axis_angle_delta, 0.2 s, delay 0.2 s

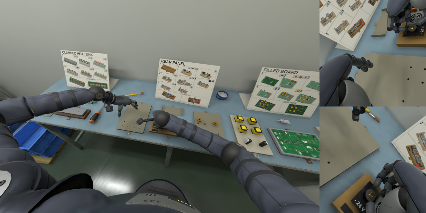R 485 108 840, 0 0 -100, 94 35 0, 16, tips 17 25 107, 17 69 108, 7 43 70, -10 39 61, -22 40 56. L 501 296 893, 0 0 -100, -72 69 0, 96, tips 15 12 123, 23 -106 124, 6 -106 125, -10 -40 66, -22 -39 59. Base. Camera 127 15 1426, 64 13 -76, 19 -98 0

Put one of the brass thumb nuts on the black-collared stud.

right position: 0.2 -3.3 2.2; rotation: 0.00 -0.01 1.00 2.4; gripper: 1.7; thumb: 0.0 -0.1 0.0; index: 0.0 0.0 0.0; middle: -0.1 0.0 0.4; ring: 0.0 0.0 0.3; little: 0.0 0.0 0.2
left thumb: 0.0 0.0 0.0; index: 0.0 0.0 0.0; middle: 0.0 0.1 0.0; ring: 0.0 0.0 0.0; little: 0.0 0.0 0.0
base: 0.0 0.0 0.0
